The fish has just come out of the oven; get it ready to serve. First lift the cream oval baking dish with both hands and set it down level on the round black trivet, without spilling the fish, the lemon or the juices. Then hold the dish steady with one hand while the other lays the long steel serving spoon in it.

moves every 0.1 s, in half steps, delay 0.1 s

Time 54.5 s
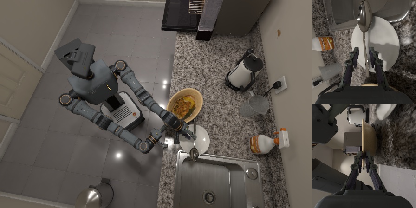C568 R513731311571503571498600498008e402733313 L545729286560573469425566510030e470734356

L523528489
L521526489
L517524491
L510514495
L504506498
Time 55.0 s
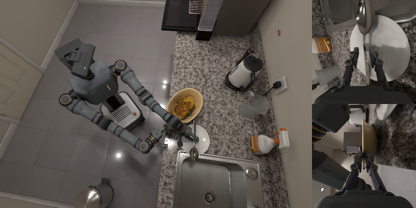C568 R513731311571503571498600498008e402733313 L551736284560574469425565510030e471732357

hold
L496498500500500498470
hold
hold
hold
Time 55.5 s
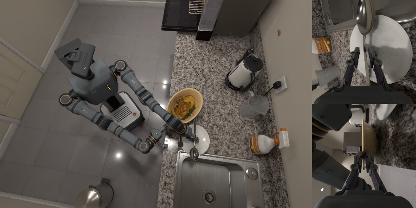C568 R513731311571503571497600498008e402733313 L551736283561573469426566510020e471732357

hold
hold
hold
hold
hold
